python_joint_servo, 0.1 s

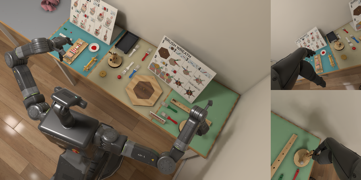R joints 74 93 -40 84 66 -116 93, 329 -664 181, 13 25 -96, -34 -90 -28, 0, tips 15 40 125, 16 54 126, 7 44 66, -10 41 59, -22 40 54. L joints 127 46 -59 108 -89 115 -120, 417 200 371, 0 0 -100, -100 0 0, 96, tips 15 12 123, 21 -106 124, 4 -106 125, -13 -107 122, -28 -104 102. Torso joints 182. Base. Camera -53 -426 1419, 35 14 -93, 37 -93 0
right.servo_j([1.293, 1.631, -0.691, 1.472, 1.152, -2.029, 1.622])
right.gripper.move(0.000)
right.move_thumb(0.015, 0.040, 0.125)
right.move_index(0.016, 0.054, 0.126)
right.move_middle(0.007, 0.044, 0.066)
right.move_ring(-0.010, 0.041, 0.059)
right.move_little(-0.022, 0.040, 0.054)
left.servo_j([2.215, 0.798, -1.033, 1.882, -1.558, 2.003, -2.087])
left.gripper.move(0.096)
left.move_thumb(0.015, 0.012, 0.123)
left.move_index(0.021, -0.106, 0.124)
left.move_middle(0.004, -0.106, 0.125)
left.move_ring(-0.013, -0.107, 0.122)
left.move_little(-0.028, -0.104, 0.102)
torso.move(0.182)
base.move(0.000, 0.000, 0.000)

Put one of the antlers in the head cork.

right.servo_j([0.855, 1.720, -0.371, 1.480, 1.297, -2.010, 1.797])
right.move_thumb(0.016, 0.048, 0.123)
right.move_index(0.018, 0.046, 0.124)
right.move_ring(-0.010, 0.041, 0.060)
right.move_little(-0.021, 0.040, 0.054)
left.servo_j([2.232, 0.797, -1.039, 1.875, -1.551, 2.003, -2.089])
torso.move(0.179)
